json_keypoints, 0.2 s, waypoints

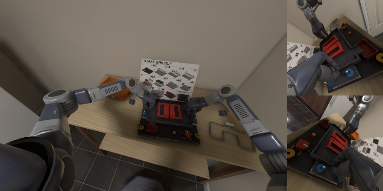R 555 -192 76, 7 1 -100, 2 100 1, 1, tips 14 38 124, 20 53 126, 3 55 125, -12 57 122, -28 49 109. L 540 76 76, 7 1 -100, -15 99 0, 2, tips 15 -38 124, 21 -54 126, 4 -56 125, -12 -58 121, -27 -51 109. Base. Camera 114 17 627, 69 15 -71, 21 -98 0
{"right": {"points": [546.7, -193.1, 195.2, 555.0, -202.6, 75.4, 555.5, -181.7, 75.6], "thumb": [14.3, 38.1, 124.1], "index": [19.6, 53.0, 125.9], "middle": [3.4, 55.0, 125.4], "ring": [-12.3, 56.7, 121.9], "little": [-27.5, 49.2, 108.9]}, "left": {"points": [532.1, 74.9, 196.1, 538.4, 86.4, 76.3, 541.6, 64.6, 76.4], "thumb": [14.9, -37.8, 124.1], "index": [21.4, -53.8, 125.9], "middle": [4.0, -55.9, 125.5], "ring": [-12.3, -57.6, 121.4], "little": [-27.2, -50.7, 108.8]}, "base": [0.0, 0.0, 0.000]}

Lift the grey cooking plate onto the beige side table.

{"right": {"points": [547.2, -194.3, 203.3, 555.6, -203.6, 83.5, 556.2, -183.6, 83.7], "thumb": [17.0, 58.3, 115.8], "index": [19.5, 39.5, 120.2], "middle": [4.7, 47.1, 121.8], "ring": [-12.0, 53.7, 120.9]}, "left": {"points": [532.6, 74.4, 203.3, 539.0, 85.0, 83.5, 541.9, 65.2, 83.6], "thumb": [16.9, -58.2, 116.2], "index": [19.5, -40.5, 119.8], "middle": [4.1, -49.5, 122.3], "ring": [-12.2, -54.7, 120.8], "little": [-27.1, -50.2, 108.7]}, "base": [-0.1, -0.1, 0.000]}
